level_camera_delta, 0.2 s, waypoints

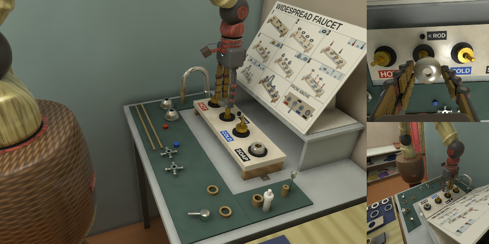R 138 459 843, -1 100 -1, 33 0 -94, 53. Camera 599, 0 55 84, 100 1 0

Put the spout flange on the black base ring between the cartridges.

R512509514501500499495
